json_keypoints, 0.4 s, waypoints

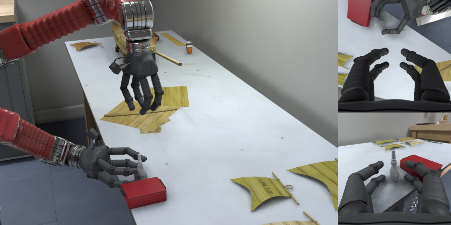R 642 117 30, 97 20 -14, 21 -98 0, 47, tips 18 -31 147, 18 31 147, -18 31 147, -18 -31 147. L 616 206 171, 0 0 -100, -95 31 0, 26, tips 18 21 146, 18 -21 147, -18 -21 147, -18 21 147. Camera 1254 -775 633, -46 80 -38, 88 48 -4
{"right": {"points": [525.7, 92.6, 46.8, 635.1, 149.9, 30.5, 648.9, 84.6, 30.4], "thumb": [18.4, -31.4, 146.8], "index": [18.4, 31.3, 146.8], "middle": [-18.4, 31.3, 146.8], "ring": [-18.4, -31.3, 146.8]}, "left": {"points": [616.7, 205.4, 291.5, 594.4, 212.8, 171.6, 638.0, 198.8, 171.3], "thumb": [18.4, 20.7, 146.3], "index": [18.4, -21.1, 146.5], "middle": [-18.4, -20.8, 147.0], "ring": [-18.4, 20.8, 146.9]}}

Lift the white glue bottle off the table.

{"right": {"points": [530.7, 94.0, 45.0, 640.4, 150.0, 28.8, 653.7, 87.2, 28.8], "thumb": [18.4, -29.4, 146.8], "index": [18.4, 29.3, 146.9], "middle": [-18.4, 29.3, 146.9], "ring": [-18.4, -29.3, 146.9]}, "left": {"points": [616.7, 205.4, 291.4, 594.6, 212.8, 171.5, 638.0, 198.9, 171.3], "thumb": [18.4, 20.6, 146.3], "index": [18.4, -20.7, 146.3], "middle": [-18.4, -20.7, 147.1], "ring": [-18.4, 20.7, 146.9]}}
